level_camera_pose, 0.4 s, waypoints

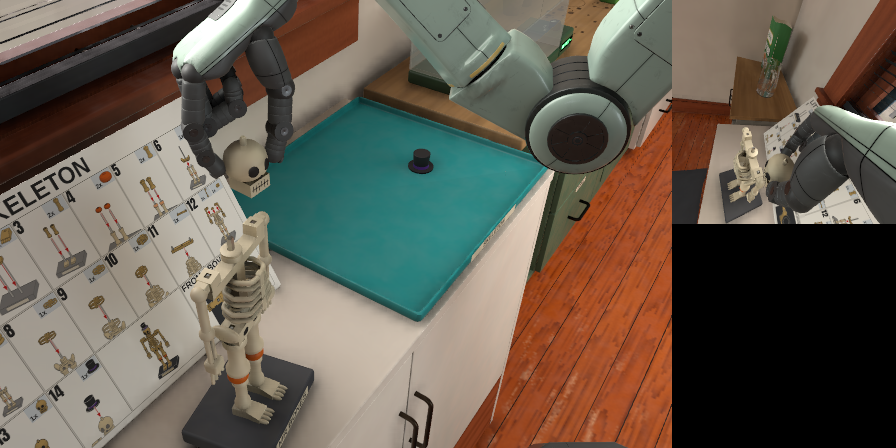R -92 369 571, 12 97 -22, -92 2 -40, 24, tips 20 27 148, 20 86 150, 8 54 76, -13 51 67. Camera 694, 0 63 78, 100 0 0
R477592393512597478408502460024t500500500i500500500m500500500r500500500

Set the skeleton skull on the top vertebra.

R470591385514597481420499440008t501514497i502486497r500499501
